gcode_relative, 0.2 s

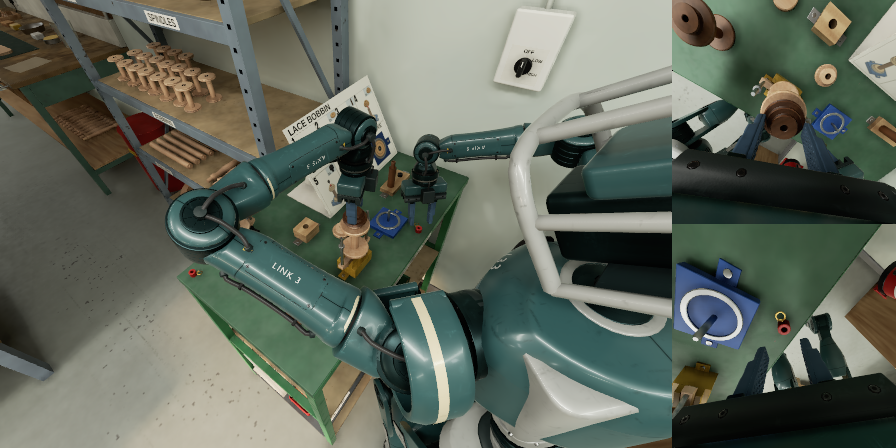R 457 6 58, -25 2 -97, -9 -100 0, 42. L 391 214 212, 1 -1 -100, 89 -46 1, 48. Base. Camera -86 329 711, 66 -10 -74, -19 -98 -4

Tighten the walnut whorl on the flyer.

T2 G91 G1 X0.1 Y0.0 Z0.0 A-0.3 B0.4 C18.3 S47.8
